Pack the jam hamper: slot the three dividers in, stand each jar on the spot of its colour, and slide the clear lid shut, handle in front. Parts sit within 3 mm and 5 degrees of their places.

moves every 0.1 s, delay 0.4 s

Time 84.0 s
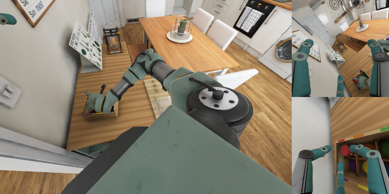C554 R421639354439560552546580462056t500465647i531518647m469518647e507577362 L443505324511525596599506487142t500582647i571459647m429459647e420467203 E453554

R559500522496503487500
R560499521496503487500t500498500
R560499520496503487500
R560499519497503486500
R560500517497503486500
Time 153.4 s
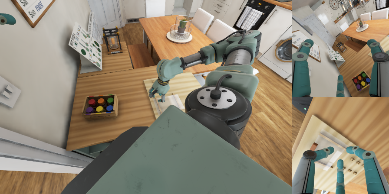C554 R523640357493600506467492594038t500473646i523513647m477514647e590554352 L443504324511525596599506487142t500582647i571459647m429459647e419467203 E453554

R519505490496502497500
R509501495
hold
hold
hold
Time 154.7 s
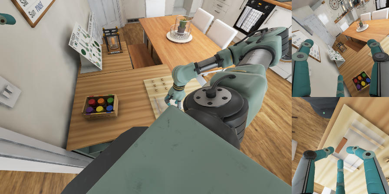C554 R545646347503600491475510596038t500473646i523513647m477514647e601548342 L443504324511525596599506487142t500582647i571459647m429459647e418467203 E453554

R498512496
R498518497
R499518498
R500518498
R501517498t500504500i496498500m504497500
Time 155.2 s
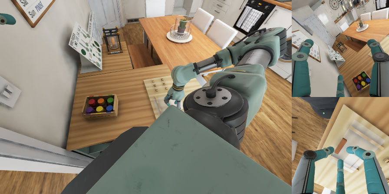C554 R545647347503599490476510597038t500473646i523513647m477514647e600548343 L443504324511525596599506487142t500582647i571459647m429459647e419467203 E453554

R500514499t500512500i489494500m511494500
R500510499i489494500m511494500
R500505499t500511500i493496499m507496499
R500503498t500508496i489493494m511493494
Rt500520488i476485482m524485482
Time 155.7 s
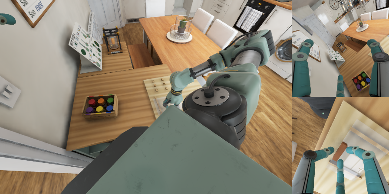C554 R544656347502599490476511597035t500475646i522512647m478513647e597552347 L443505324511525596599506487142t500582647i571459647m429459647e419467203 E453554

Rt500529479i466479468m534479468
Rt500529480m529479471
Rt500531480i473479473m527479473
hold
hold
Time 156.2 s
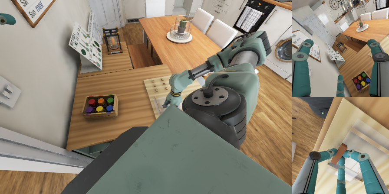C554 R544659347502599490476511597010t500482646i506509643m494509643e595553348 L443504324511525596599506487142t500582647i571459647m429459647e419467203 E453554

hold
R500498499
R500496499
R500492499
R500486499
R500480498
R500475498
R500473499e511494490 Le500500502
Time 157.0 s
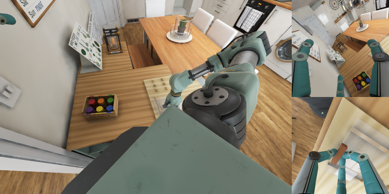C554 R544659347502599490476510597009t500483645i505509642m495509642e595553348 L443505324511525596599506487142t500582647i571459647m429459647e419467203 E453554

R500480498
hold
hold
hold
hold
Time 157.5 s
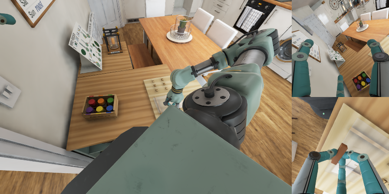C554 R544650347503599490476511597009t500483645i505509643m495509642e599550344 L443504324511525596599506487142t500582647i571459647m429459647e419467202 E453554

R497486499
R491473498
R474468495501501500500i473478473
R456474492501502500500
R443482490501502500500
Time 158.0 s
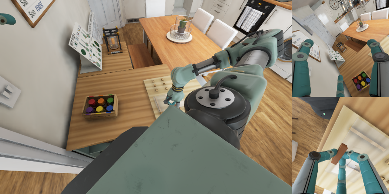C554 R544648347503599489476511597009t500483645i505509643m495509642e600550343 L443505324511525596599506487142t500582647i571459647m429459647e419467203 E453554

R438487490501502500500
R437492488501502500500
R437494487501502500500
R438496485501502501500e433516531
R438497484501503501500
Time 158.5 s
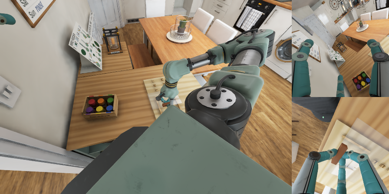C554 R531638345502600490478510597009t500483645i505509643m495509642e594552349 L443504324511525596599506487142t500582647i571459647m429459647e418467203 E453554

R439498483
R439498482501502500500
R439499480502502500500
R439499478502503501500
R441500475
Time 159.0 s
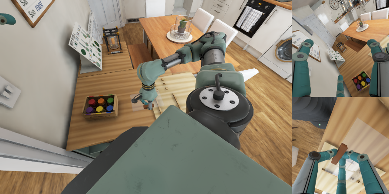C554 R503636340502600491481509598009t500483645i505509643m495509642e566560364 L443505324511525596599506487142t500582647i571459647m429459647e419467202 E453554

R442500474501502501500
R443500471501502501500
R444501470501503501500
R445502468501503501500
R446504467
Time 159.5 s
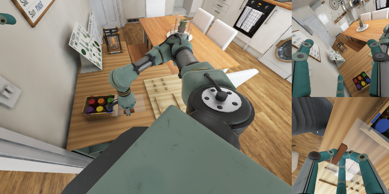C554 R472637330502600493485507599009t500483645i505509643m495509642e527565369 L443505324511525596599506487142t500582647i571459647m429459647e420467202 E453554

R447507466502502501500e440510473
R451510466502502501500e445513470
R460509471e457512473
R471506479501502501500e470509479
R484503488e484505488
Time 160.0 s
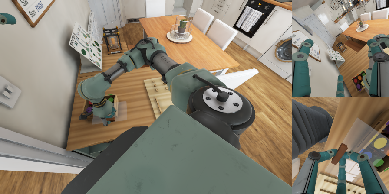C554 R449638319501600494489506599009t500483645i505509643m495509642e503566364 L443504324511525596599506487142t500582647i571459647m429459647e420467202 E453554

hold
hold
hold
hold
hold
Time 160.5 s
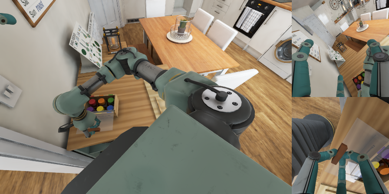C554 R432642307501600496491504600009t500483645i505509643m495509642e485570353 L443505324511525596599506487142t500582647i571459647m429459647e420467203 E453554

hold
R501498500
hold
R502498500
hold
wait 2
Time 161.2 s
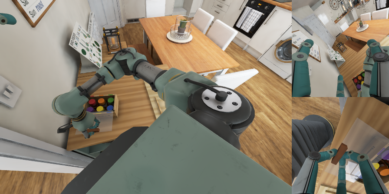C554 R432642307500600496492504600009t500483645i505509643m495509642e485570353 L443505324511525596599506487142t500582647i571459647m429459647e420467203 E453554

R501502500500500498500
R501505500500501496500
R502507500
R501506499
R500505499
R498503499
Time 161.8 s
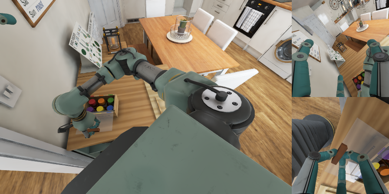C554 R432643308501600496492504600009t500483645i505509643m495509642e485570353 L443505324511525596599506487142t500582647i571459647m429459647e420467203 E453554

R499502499500500502500
R500502499500500503500
R501501501500500503500
R501500502
R501499505
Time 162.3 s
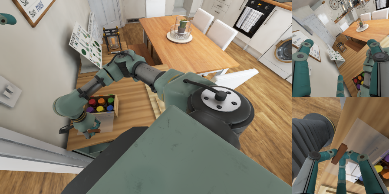C554 R432646308504600496492505600009t500483645i505509643m495509642e484572352 L443505324511525596599506487142t500582647i571459647m429459647e420467203 E453554

R501499506
R501499507
R501499506
hold
hold
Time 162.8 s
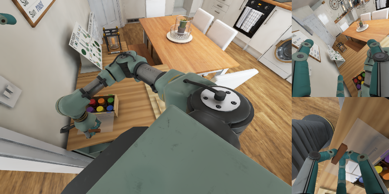C554 R431647309501600495492505600009t500483645i505509643m495509642e486573353 L443505324511525596599506487142t500582647i571459647m429459647e420467203 E453554

hold
R500498506
R499498514
R498498525499501500500
R498498532
